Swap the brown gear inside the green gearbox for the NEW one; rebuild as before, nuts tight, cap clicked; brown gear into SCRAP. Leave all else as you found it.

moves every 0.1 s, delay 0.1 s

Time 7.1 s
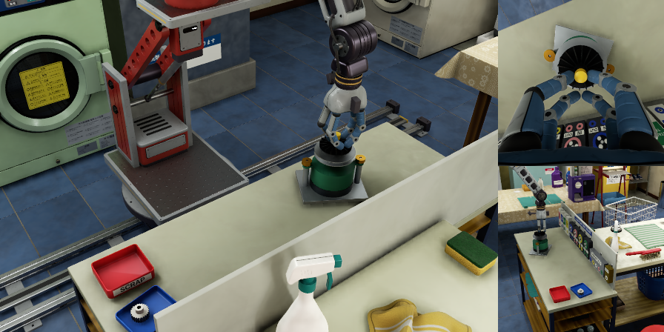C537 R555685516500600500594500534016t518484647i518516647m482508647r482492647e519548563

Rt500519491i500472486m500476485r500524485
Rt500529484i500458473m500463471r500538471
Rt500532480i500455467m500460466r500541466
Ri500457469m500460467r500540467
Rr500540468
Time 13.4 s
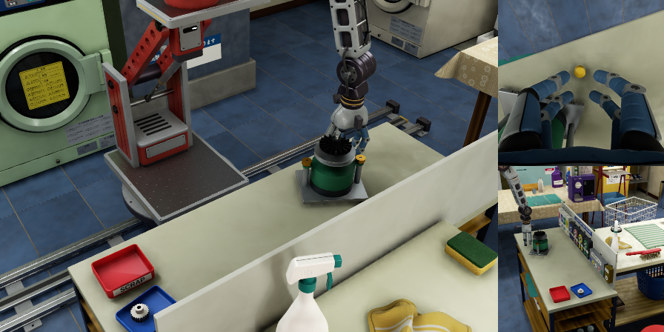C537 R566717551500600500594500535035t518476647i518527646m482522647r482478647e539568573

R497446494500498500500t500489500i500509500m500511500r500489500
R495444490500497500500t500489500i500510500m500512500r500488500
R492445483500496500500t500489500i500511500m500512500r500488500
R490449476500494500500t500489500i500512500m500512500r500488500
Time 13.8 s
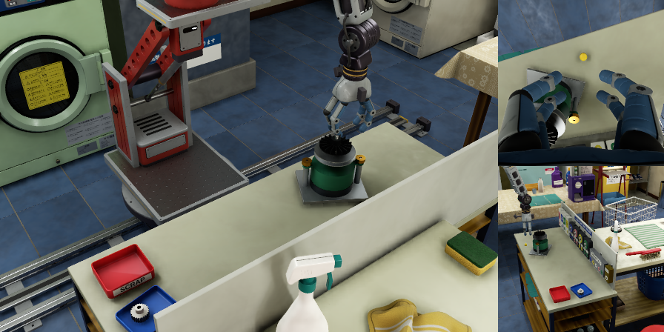C537 R565694548500600499593500538058t518463647i518537646m482535647r482465647e533549576

R486457467501492501500t500489500i500512500m500512500r500488500
R482467459501490501500t500489500i500512500m500511500r500488500
R481482455500489500500t500493500i500507500m500508500
R482494457500490500500t500497500i500503500
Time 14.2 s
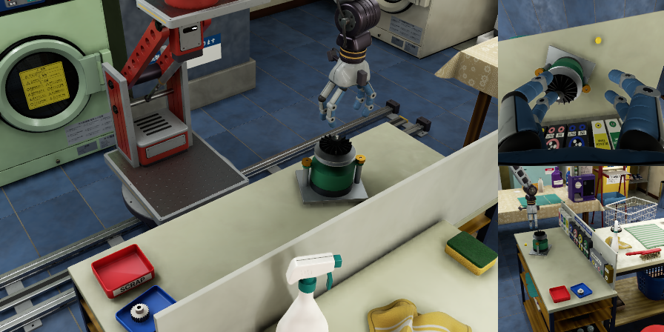C537 R558677532500600500587500549086t518449647i518551647m482549647r482450647e522538573

R487505468500493500500
R492509481499496500500
R496507493499498500500
hold
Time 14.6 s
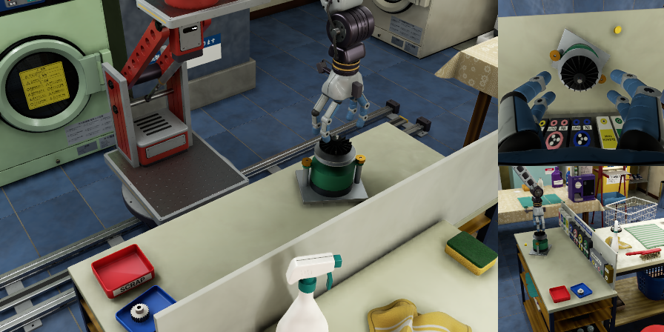C537 R553679521500600500582500557089t518447647i518552647m482552647r482448647e517541566

hold
hold
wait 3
R500512499
R500524499
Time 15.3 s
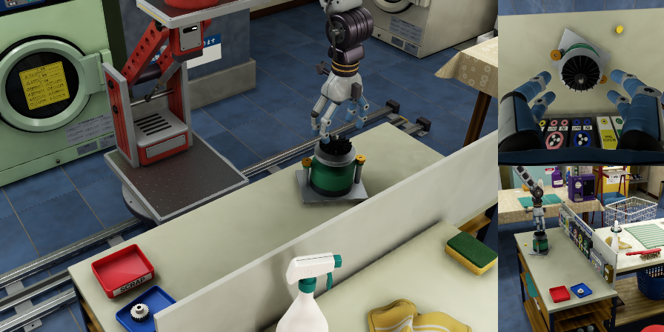C537 R553679521500600500582500557089t518447647i518552647m482552647r482448647e517541566

R500527500
R500520500t500505500i500498500m500499500r500501500
R501511500500499500500t500508500i500495500m500495500r500504500
R500504500t500511500i500492500m500492500r500508500
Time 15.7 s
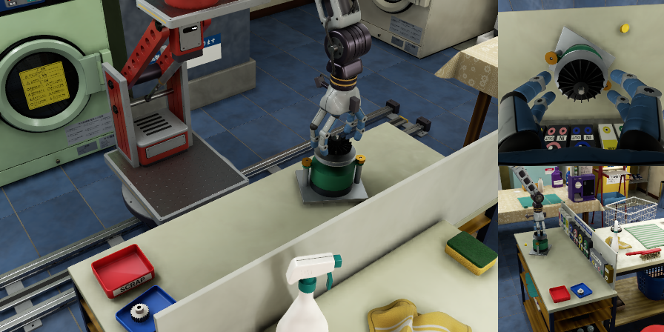C537 R553689521500600500582500557088t518448647i518552647m482552647r482448647e519548563

R500499500500500500500t500509500i500490500m500490500r500510500
R500500500500501500500i500489500m500489500r500511500
R500500500t500504500i500488500m500489500r500512500
Rt500496500i500496500m500497500r500503500
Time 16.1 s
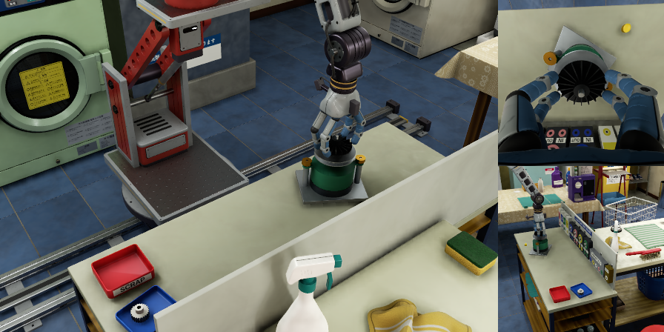C537 R553690521500600500582500558068t518459647i518543647m482542647r482458647e520549563

Rt500504499i500488498m500488498r500512498
Rt500512498i500479496m500479496r500522496
Rt500517497i500471493m500471493r500530493
Ri500472494m500472494
R500498500t500515498i500472494
R500492500
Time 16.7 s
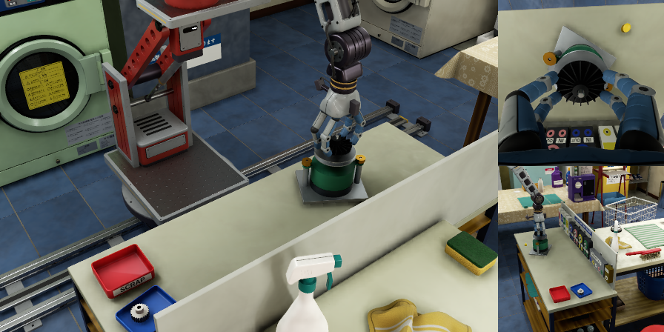C537 R553690521500600500582500557064t518459646i518540646m482539646r482460646e520549563

R500484500
R500474500
R503468502
R516475511
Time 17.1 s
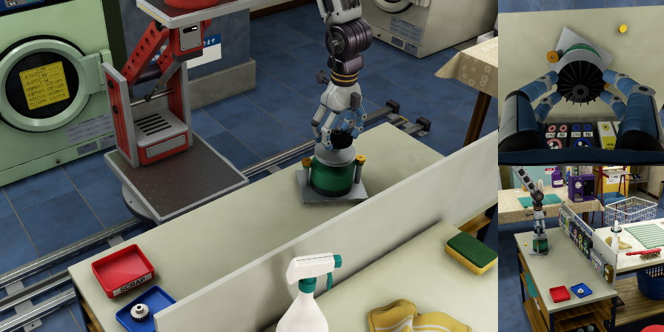C537 R553684521500600500582500557064t519459646i518540646m482539646r482459646e518544565

R531490521
R543506529
R550514533
R553521535
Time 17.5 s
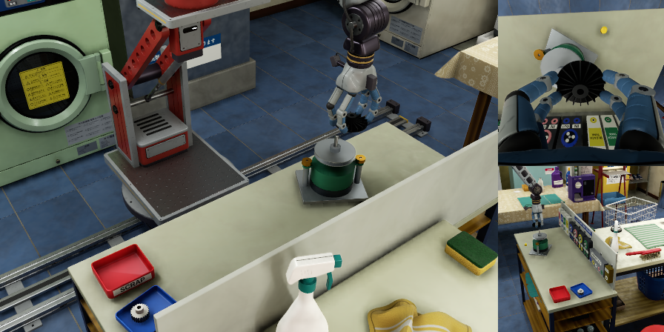C537 R565678528500600500582500557064t519459646i518539646m482539646r482459646e524542572

R552524534
R550528533
R549531532
R547535531
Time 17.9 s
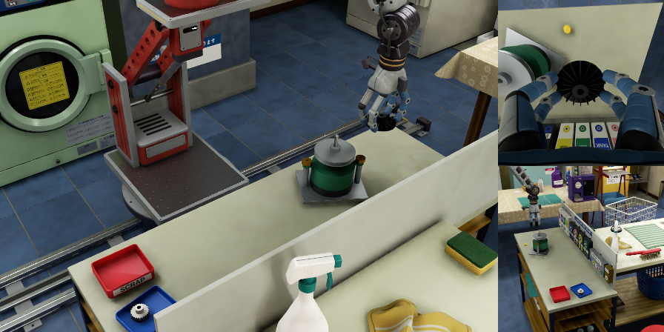C537 R587688543500600500582500557064t519459646i518539646m482539646r482459646e538553580

R544539530
R538545526
R532549521
R520546513
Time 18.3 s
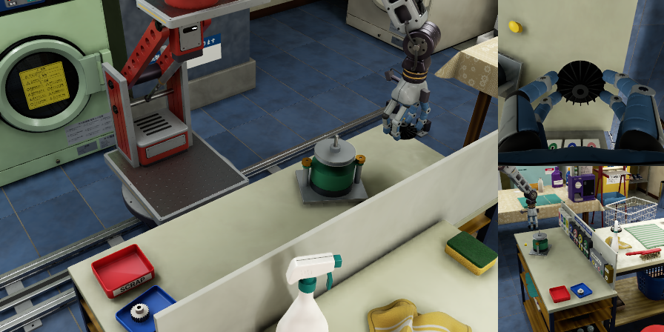C537 R606705556499600500582501557064t519459646i518539646m482539646r482459646e550572587

R509538506
R502526501
R500515500
R500506499
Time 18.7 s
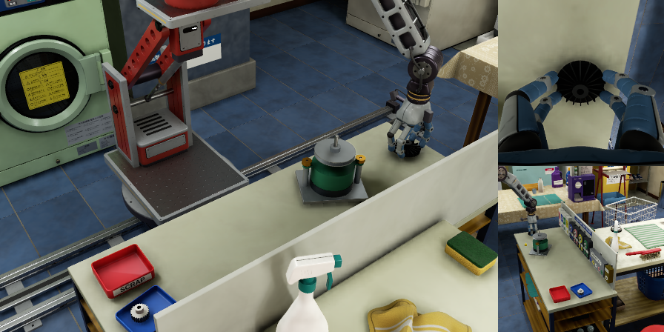C537 R611721560500600500582500557064t519459646i518539646m482539646r482459646e554589589

hold
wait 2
R500500500t500508499i500486498m500486498r500515498
R500499500t500499500i500499500m500499500r500500501
Ri500501500m500501500r500499500
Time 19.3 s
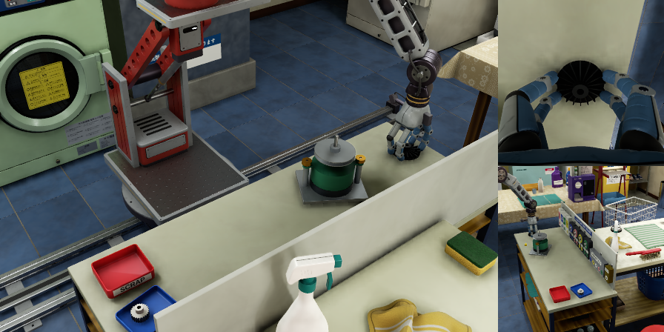C537 R611723559500600500582500557065t519459646i518540646m482539646r482459646e554591589

hold
Rt500500499i500501500m500501500
Rt500499500r500499500
Rt500495500i500505500m500505500r500496500
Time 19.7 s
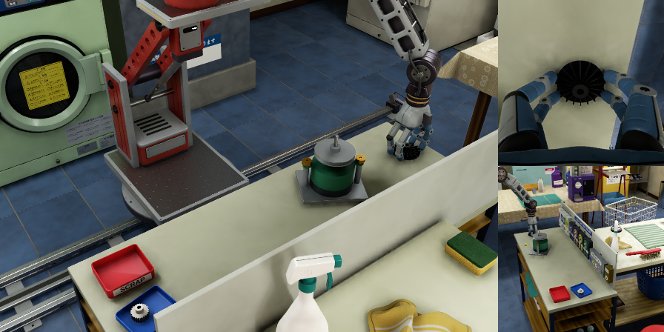C537 R611723559500600500582500557069t519457646i518542646m482541646r482457647e554590589

Rt500493501i500509500m500510500r500492500
Rt500495500i500507500m500508500r500494500
Rt500498500m500504500r500497500
R500498500
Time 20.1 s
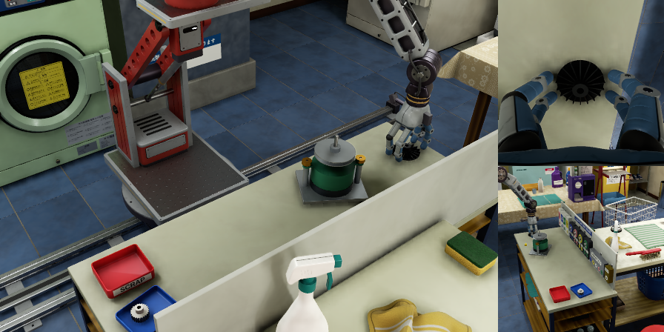C537 R611723559500600500582500557082t519451646i518549646m482549647r482451647e554590589

R500489500
R499477499t500499500i500501500m500501500r500499500
R493462495t500496500i500505500m500505500r500496500
R485451490t500492500i500508500m500508500r500492500
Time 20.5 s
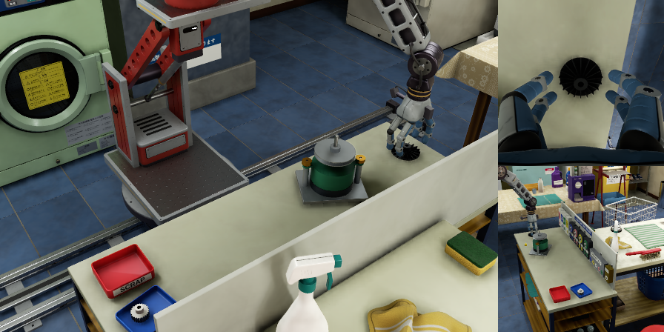C537 R611716559500600500582500557084t519450646i518550646m482550647r482450647e554586589

R474449483t500490500i500510500m500510500r500490500
R464454476t500489500i500511500m500511500r500489500
R457460471t500493500i500507500
R454464469m500504500
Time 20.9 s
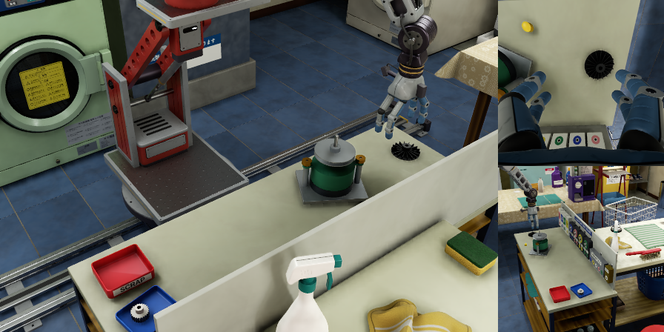C537 R598695551501600500582500557108t519438646i518562647m482562647r482438647e547564585

R451469467
R450473467
R449477466
R448480466
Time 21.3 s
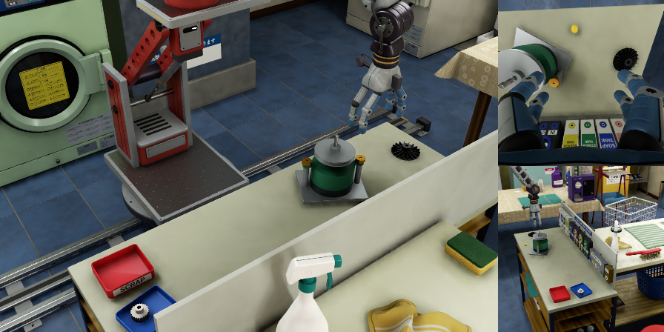C537 R578682537501600500582499557111t519436646i518563647m482564647r482436647e533548577

R449485466
R453491469
R466502477
R480508486
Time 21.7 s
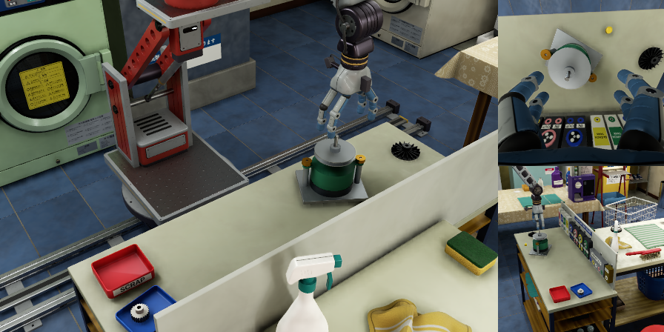C537 R557677523501600500582499557111t519436646i518563647m482564647r482436647e520540569

R491508494
hold
hold
hold
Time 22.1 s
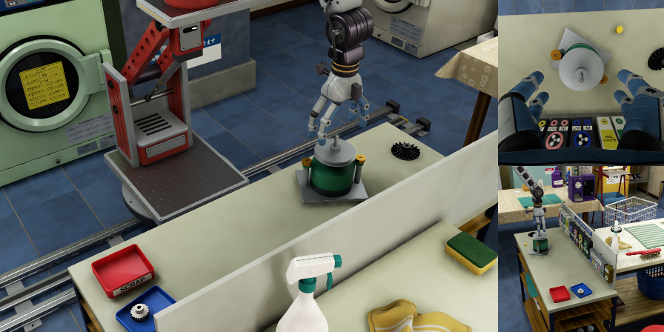C537 R553679521500600500582500557111t519436646i518563647m482564647r482436647e517541566

hold
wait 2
R500509500
R500520500
R501531500
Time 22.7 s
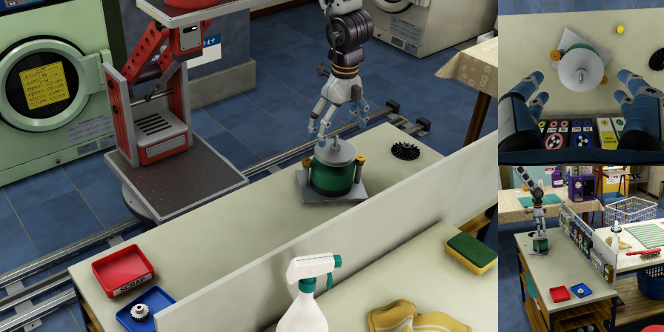C537 R553682521500600500582500557111t519436646i518563647m482564647r482436647e518542565

R501534500
R500529500
R500518499t500505500i500498500m500499500r500501500
R500508500t500508500i500495500m500495500r500504500
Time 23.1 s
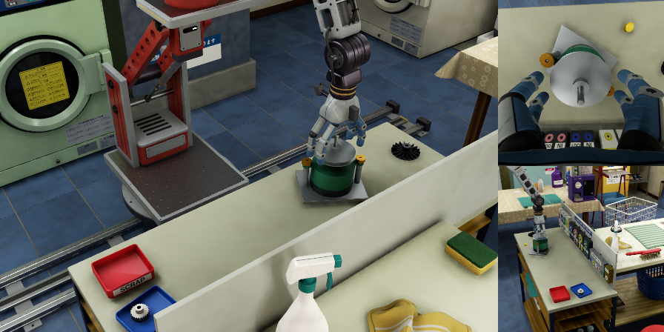C537 R553694521500600500582500557111t519436646i518563647m482564647r482436647e521552562

R500503500500499500500t500511500i500492500m500492500r500508500
R500501500500500500500t500509500i500490500m500490500r500510500
R500500500t500506500i500489500m500489500r500511500
Rt500495500i500497500m500498500r500502500
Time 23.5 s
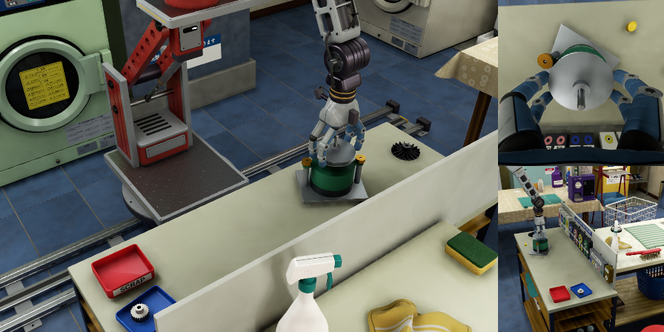C537 R553696520500600500582500557092t519447646i518555646m482555647r482445647e521554561

Rt500506502i500482501m500485501r500515501
Rt500519500i500467498m500470498r500531498
Rt500526499i500458494m500461495r500541495
hold
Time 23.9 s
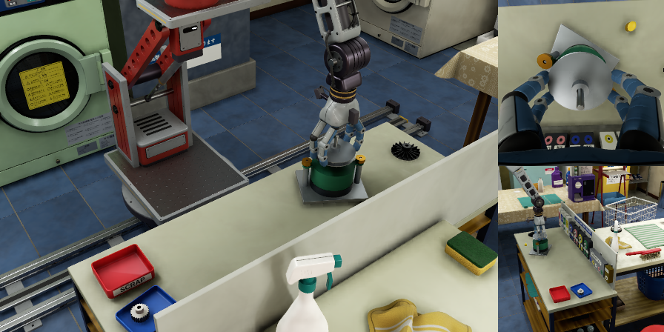C537 R554696521500600500582500557088t519447647i518552647m482550647r482448647e521554561

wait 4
R499493500
R499484500
R499470500
R499460499
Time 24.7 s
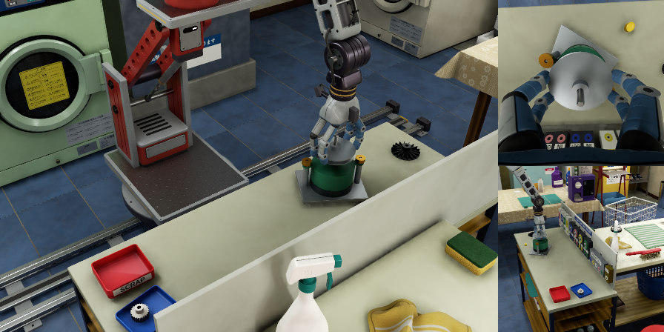C537 R553693521500600500582500557088t519448647i518552647m482550647r482448647e521552562

R495459498
R488467494
R472482486
R458496478
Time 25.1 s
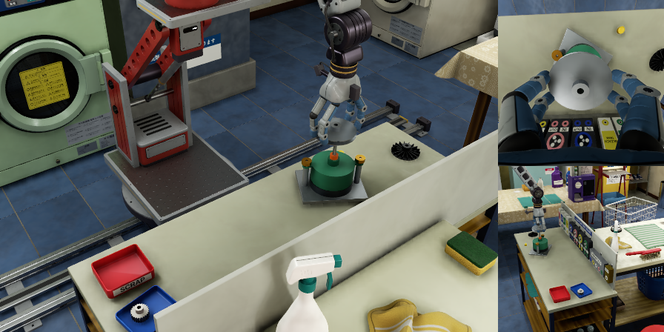C537 R551678520500600500582500557088t519448647i518552647m482550647r482449647e516541565

R448508474
R445515472
R444521472
R445523472
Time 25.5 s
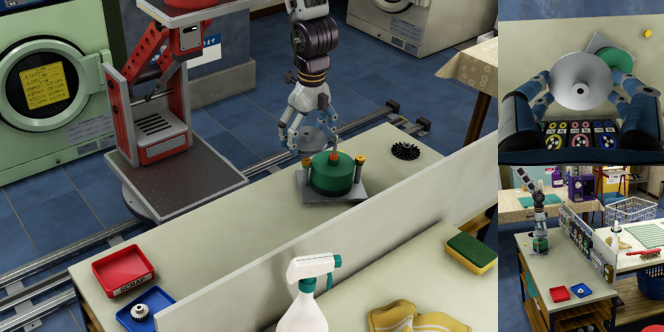C537 R531681509500600500582500557088t519448647i518552647m482550647r482449647e504541557

R447526473
R448529474
R450533475
R453536476
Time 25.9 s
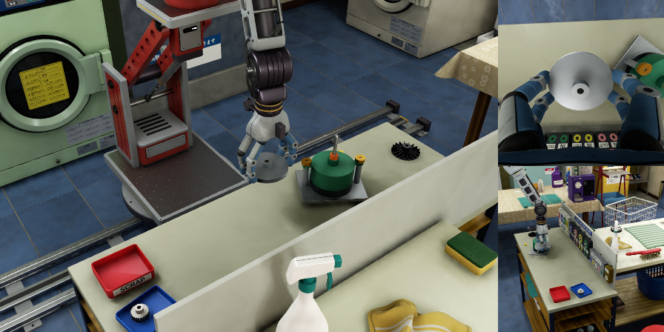C537 R508692498500600501582499557088t519448647i518552647m482550647r482449647e491550546

R459542479
R466546483
R479544490
R491536496
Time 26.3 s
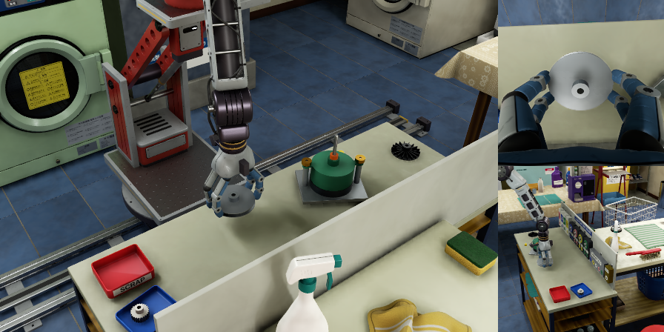C537 R490711488500600501582499557088t519448647i518552647m482550647r482449647e480567537

R499524499
R500513500
R500504500
hold
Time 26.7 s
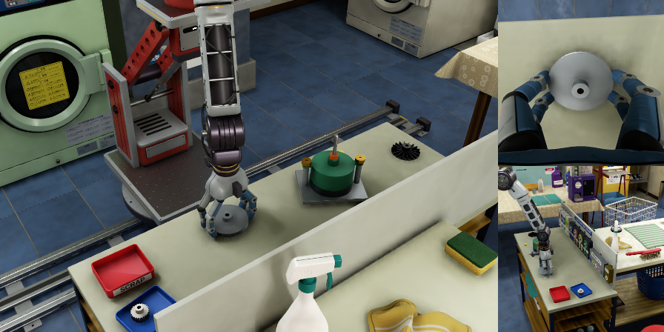C537 R488722487500600500582500557088t519448647i518552647m482550647r482449647e479578534

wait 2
R501500500t499512500i500479499m500480499r500520499
Rt500500499i500500501m500500501r500500501
R500499500t500499500i500501500m500501500r500499500
hold
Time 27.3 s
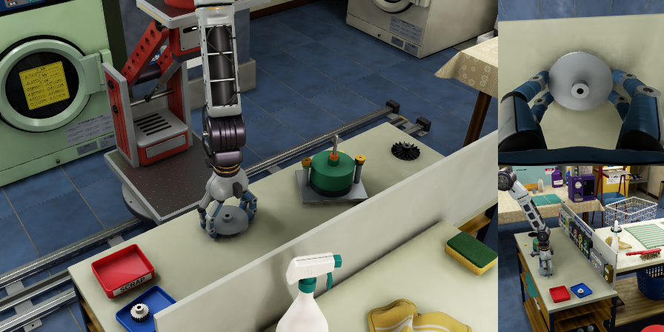C537 R488722487500600500582500557091t519446647i518553647m482551648r482446648e479578534

Rt500500501i500500499m500501500
Rt500499500i500501500r500499500
Rt500495500i500504500m500504500r500496500
Rt500491499i500509500m500509499r500490499
Rt499493499i500507500
Rt499497500i500504500r500495500
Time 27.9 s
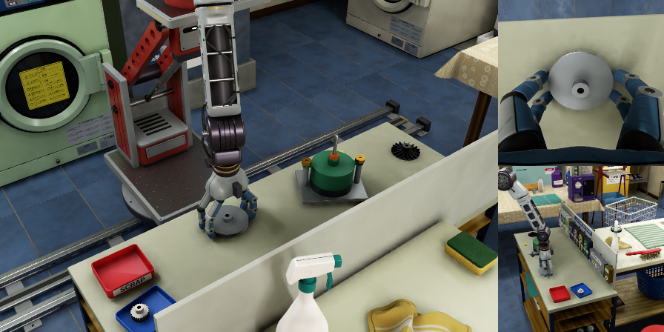C537 R488722487500600500582500557102t519440647i518558647m482556648r482442647e479578534

Rt499500500r500499500
R500498500r500501500
R500489500
R502478501t500504500i500499500m500498500
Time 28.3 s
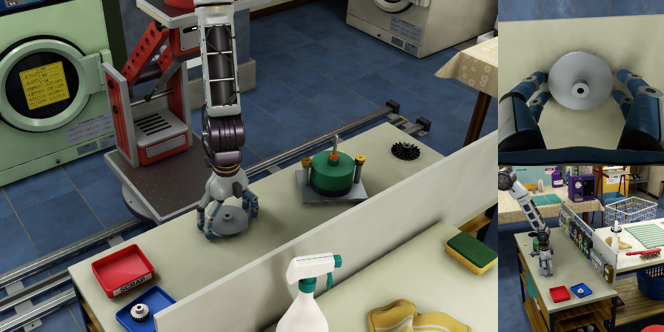C537 R488722487500600500582500557109t518438647i518562647m482562647r482437647e479577534

R508466503500502500500t500507500i500495500m500495500r500504500
R516458506500504500500t500510500i500492500m500491500r500507500
R528455510500507500500t500509500i500490500m500490500r500510500
R539457514500509500500t500507500i500489500m500489500r500511500
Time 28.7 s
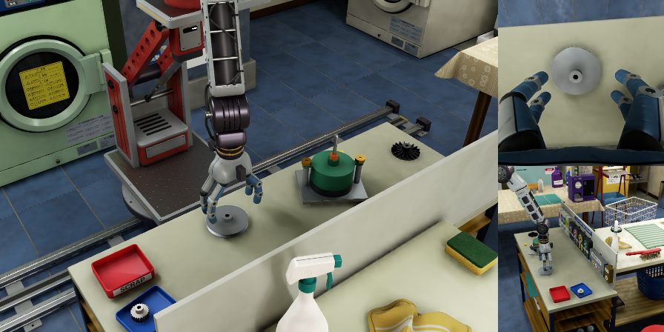C537 R491709489500600500584500555097t518445647i518558647m482557647r482441647e481565537

R544460516501511500500i500489500m500489500r500511500
R546462516501512500500t500504500i500489500m500488500r500511500
R548465517501512500500t500505500i500488500m500488500r500511500
R550468518500512500500t500507500i500488500m500488500r500512500
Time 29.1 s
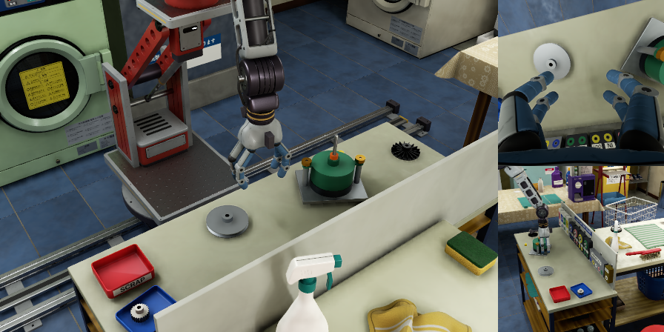C537 R509691495500600500591500541077t518452647i518545647m482543647r482454647e491550546

R551471518500512500500t500508500i500488500m500489500r500512500
R552474519501513500500t500508500i500489500m500489500r500512500
R553478520501513500500t500509500i500495500m500495500r500511500
R554482520500514499500t500510500i500494500m500495500r500505500
